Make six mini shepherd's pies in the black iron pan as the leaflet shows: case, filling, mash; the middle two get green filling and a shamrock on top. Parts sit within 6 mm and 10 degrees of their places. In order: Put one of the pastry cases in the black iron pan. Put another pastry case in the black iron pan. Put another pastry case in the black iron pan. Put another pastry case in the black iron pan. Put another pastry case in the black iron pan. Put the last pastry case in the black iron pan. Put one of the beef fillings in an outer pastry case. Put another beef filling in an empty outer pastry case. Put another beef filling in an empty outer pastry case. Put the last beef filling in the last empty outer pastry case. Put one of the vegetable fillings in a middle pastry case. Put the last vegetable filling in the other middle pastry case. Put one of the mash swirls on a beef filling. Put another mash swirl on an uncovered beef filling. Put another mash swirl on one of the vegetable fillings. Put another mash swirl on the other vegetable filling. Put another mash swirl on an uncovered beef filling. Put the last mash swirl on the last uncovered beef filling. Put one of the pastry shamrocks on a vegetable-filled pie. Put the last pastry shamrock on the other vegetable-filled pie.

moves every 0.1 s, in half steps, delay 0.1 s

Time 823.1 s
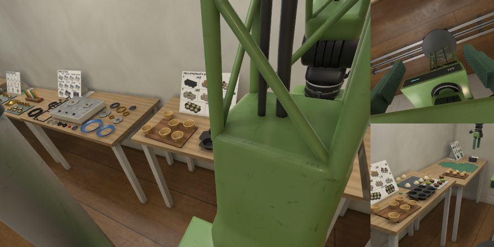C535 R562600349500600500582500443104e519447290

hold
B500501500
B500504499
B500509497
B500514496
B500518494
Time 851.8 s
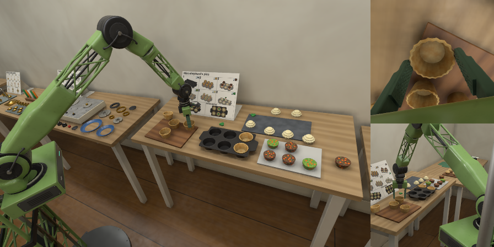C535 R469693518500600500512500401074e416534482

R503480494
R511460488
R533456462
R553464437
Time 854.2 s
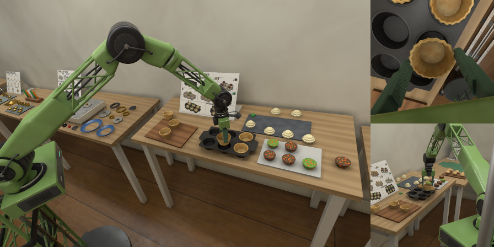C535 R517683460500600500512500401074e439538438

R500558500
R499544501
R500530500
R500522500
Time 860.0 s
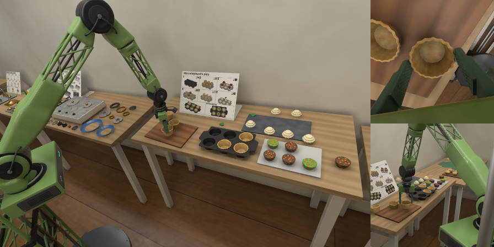C535 R441687503500600500512500401074e406516477

R605490472
R605490472
R607492473
R604490473
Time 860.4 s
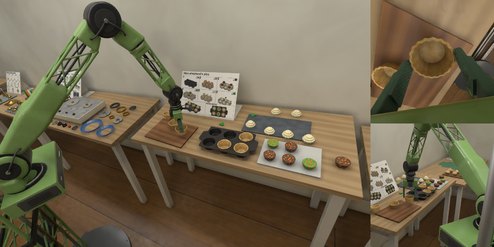C535 R464684497499600500512500401074e415520468

R604490473
R607490473
R607492473
R604492473
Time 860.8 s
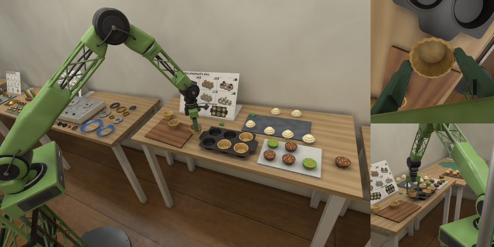C535 R486682491499600500512500401074e424527461

R604492473
R607490473
R605490472
R604492473
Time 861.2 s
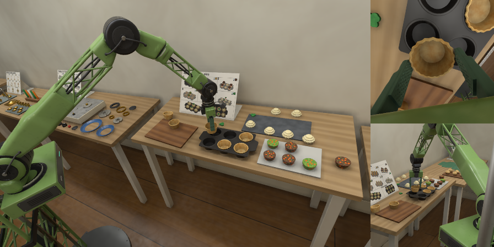C535 R509680485499600500512500401074e433536454

R601494474
R584506480
R560516485
R531514493
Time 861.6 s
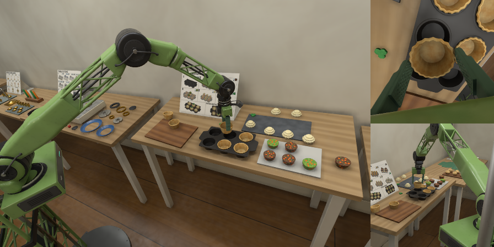C535 R527681481499600500512500401074e441548450

hold
hold
hold
R500528500
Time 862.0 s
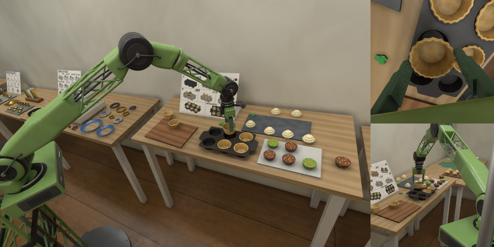C535 R528682480500600500512500401074e441549450

R501552499
R501560499
R500544500
R499528499
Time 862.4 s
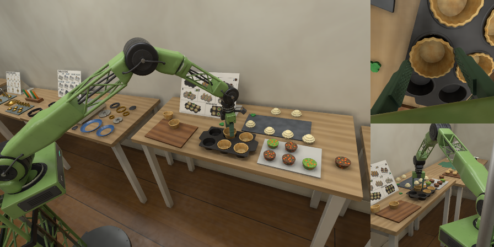C535 R528692480500600500512500401074e444556451

R500522500
R500512500
hold
R500500500
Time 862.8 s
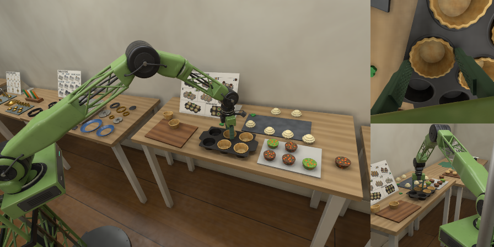C535 R528695480500600500512500401074e445558451

hold
R500500500500500500514
R500500500500500500510
hold
hold
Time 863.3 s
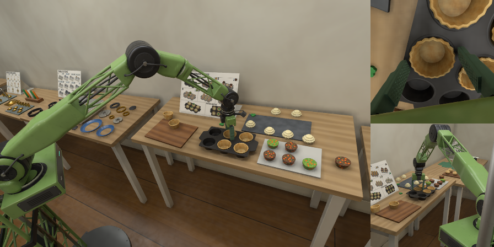C535 R528695480500600500512500401084e445558451

hold
R500498500
R499494501
R489480506
R474466514
R443468532
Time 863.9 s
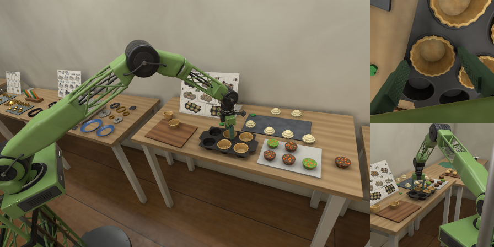C535 R527692481500600500512500401084e443553452

R414482549
R402488559
R402488556
R400490555
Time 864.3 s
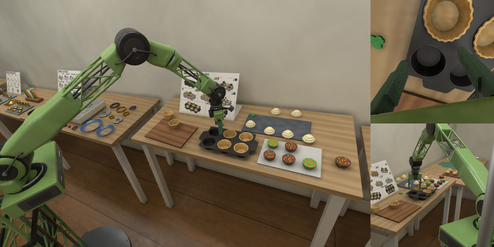C535 R509688491501600500512500401084e433541460

R400490555
R400490555
R402490556
R400490558
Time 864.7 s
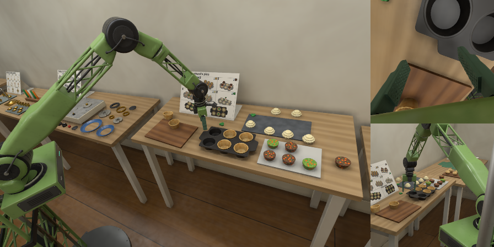C535 R487686503501600500512500401084e422531470

R402488556
R400490555
R400492555
R399490556
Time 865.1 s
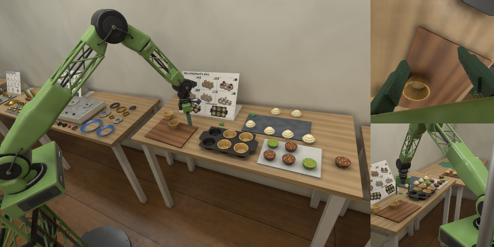C535 R466684515501600500512500401084e411524480

R403492555
R421504544
R443516532
R471514517
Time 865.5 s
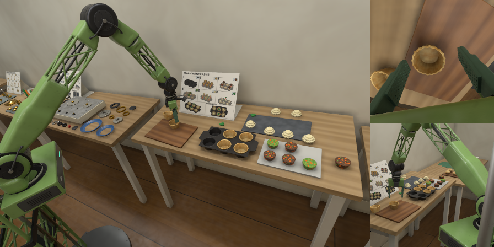C535 R447684526501600500512500401084e401521489

hold
hold
hold
R496518502500500500506
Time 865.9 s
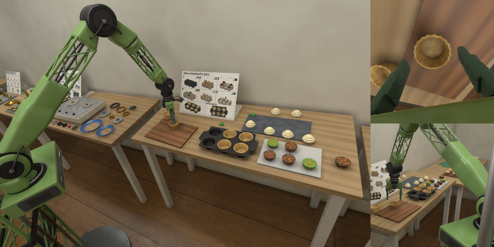C535 R445685527500600500512500401084e401521489

R492532500
R494536500
R499526499
R501518499
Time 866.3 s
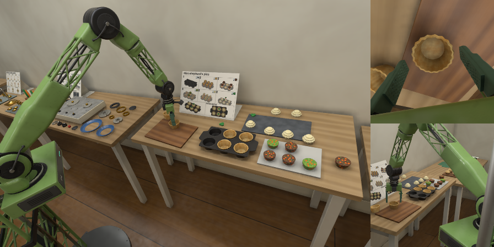C535 R444691527500600500512500401090e403526492

R501514501
R500508500
hold
hold
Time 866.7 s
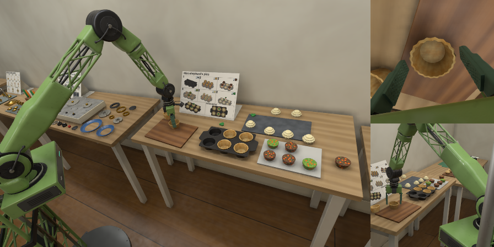C535 R444693527500600500512500401090e404527492

hold
R500498500500500500477
hold
R500500500
hold
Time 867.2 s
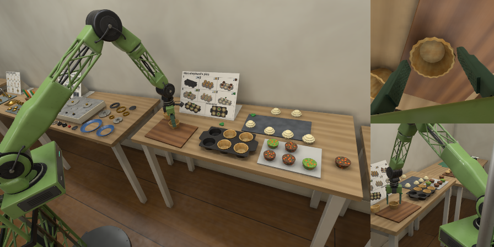C535 R444693527500600500512500401074e403527492

hold
hold
R503490497500500500492
R508472491
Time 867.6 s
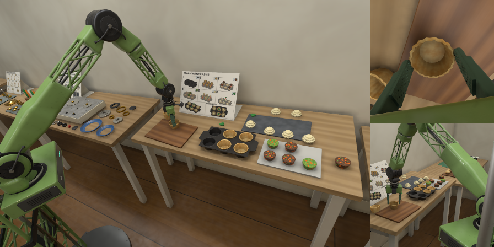C535 R444692527500600500512500401073e403527492

R524464474
R549470447
R569480428
R575484422
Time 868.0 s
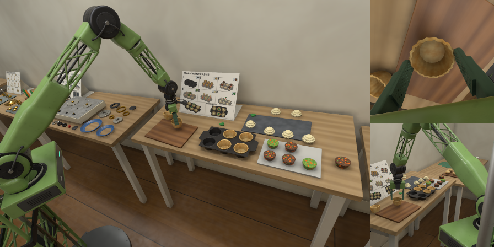C535 R454686517500600500512500401073e407522482

R574486424
R574488424
R575488422
R575488422
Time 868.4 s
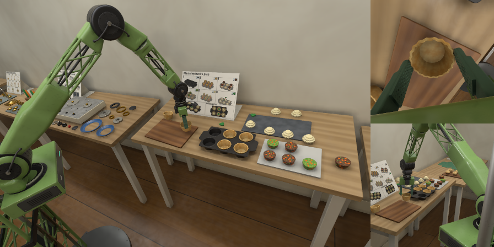C535 R470683500500600500512500401073e416522469

R575488422
R574488424
R574488424
R574490424
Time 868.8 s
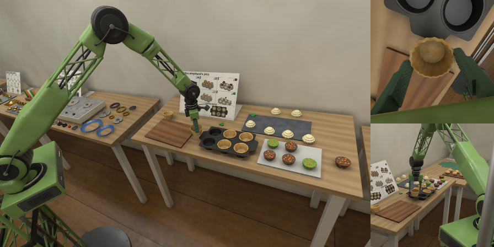C535 R486681484500600500512500401073e424524456

R565496430
R552508444
R531514466
R515510487
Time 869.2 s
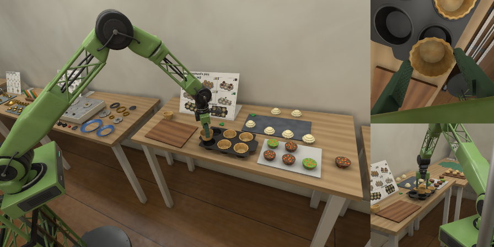C535 R497682472500600500512500401073e430527447

hold
hold
hold
R499526499
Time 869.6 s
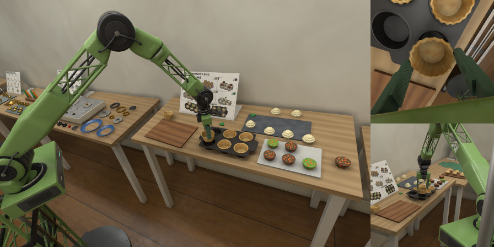C535 R497682471500600500512500401073e430528447

R499552499
R500558500
R500542500
R500528500
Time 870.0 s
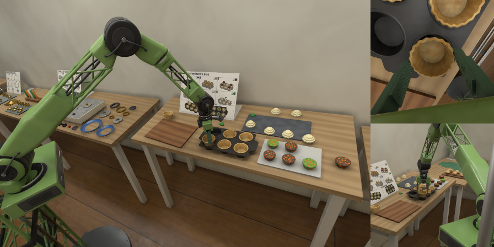C535 R497692471500600500512500401073e434535449

R500522500
R500512500
R500502500
hold
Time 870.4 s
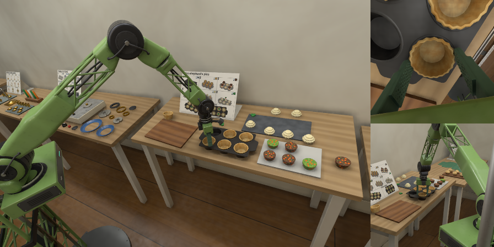C535 R497695471500600500512500401073e435537449

hold
R500500500500500500514
R500500500500500500511
hold
hold
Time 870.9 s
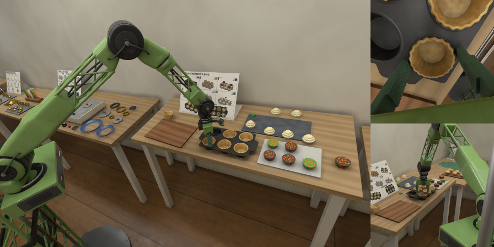C535 R497695471500600500512500401085e435537449

hold
R500498500
R499494501
R493478510500496503500
R484462520500490503500
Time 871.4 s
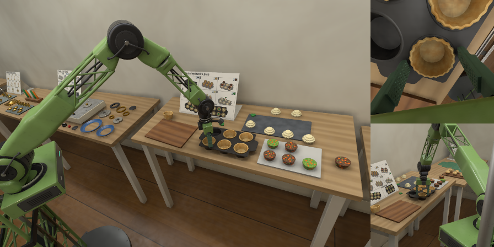C535 R497694471500600500512500401084e434535449

R465462547497484503500
R446474573496480504500
R440486589495478506500
R438492587496476507500
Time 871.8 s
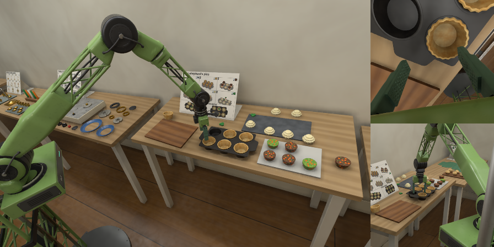C535 R488687484497600498524499403084e427530459

R438494584497476506500
R437496586497478506500
R437494586497478506500
R438496587497478506500
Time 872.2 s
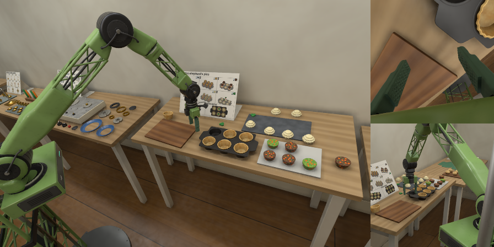C535 R475686502494600494541497409084e419529473

R438496587496476507500
R437496586496476507500
R438496587497478506500
R438496584497478506500
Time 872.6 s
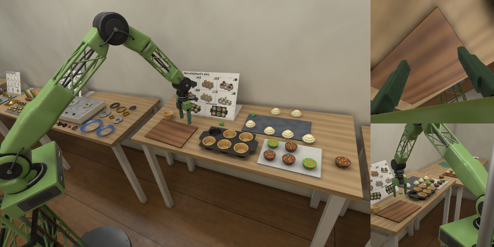C535 R461685520491599490556497417084e410530487

R438496584497476506500
R438496587497476506500
R438494587496478504500
R438494587496478504500
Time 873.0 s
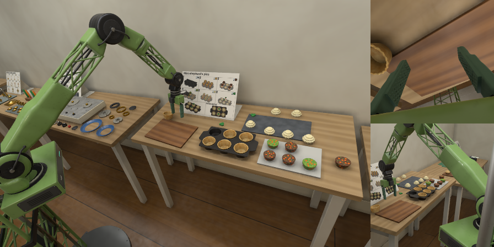C535 R448684539489598486570498428084e400532500

R440496586497478506500
R441498581496478507500
R450508566497480506500
R461518545499484504500
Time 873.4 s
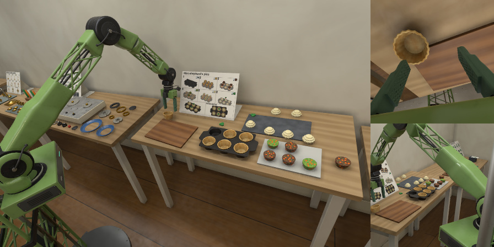C535 R435683557488597481581499441084e391536512

R480514522
hold
hold
R500500500
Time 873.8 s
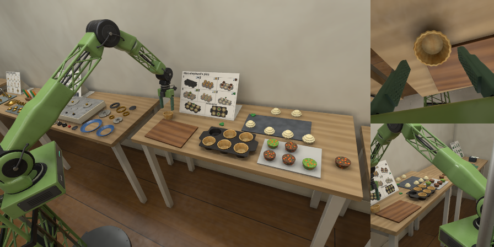C535 R432685561487597480584500445084e390538514

R500504500500500500506
R500518497499500501500
R498532496496500502500
R498538496
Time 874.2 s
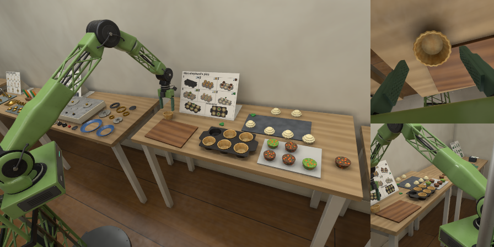C535 R431688561487597480584500445090e391541516

R497530494499500501500
R497518494
R498514496
R499508499
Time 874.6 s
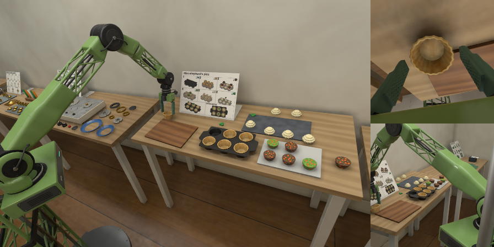C535 R431694560486597478584500445090e392544517

hold
hold
R500500500500500500477
hold
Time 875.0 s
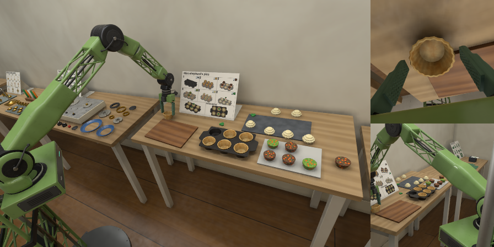C535 R431694560486597478584500445089e392544517

hold
hold
hold
hold
